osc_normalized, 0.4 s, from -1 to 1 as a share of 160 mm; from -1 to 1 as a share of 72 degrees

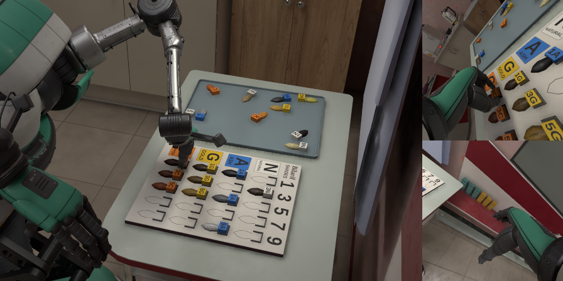R 420 -350 329, 0 0 -100, 100 0 0, 96, tips 15 -12 123, 21 106 124, 4 106 125, -13 107 122, -28 104 102. L 423 210 30, -14 2 -99, 4 -100 -3, 10, tips 15 -29 124, 16 -64 125, 7 -45 62, -10 -43 56, -22 -42 51. Base. Camera 752 -830 950, -19 76 -62, 97 26 2

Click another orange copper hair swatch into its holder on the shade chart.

[0.000, 0.000, 0.000, 0.000, 0.000, 0.000, -1.00, 0.000, 0.000, 0.000, 0.000, 0.000, 0.000, 0.000, 0.000, 0.000, 0.000, 0.000, 0.000, 0.000, 0.000, 0.000, 0.003, 0.011, 0.075, 0.000, 0.000, -0.007, 0.69, 0.002, 0.034, 0.005, -0.002, -0.041, 0.006, 0.000, 0.000, 0.000, 0.000, 0.000, 0.000, 0.000, 0.000, 0.000, 0.000, 0.000, 0.000]
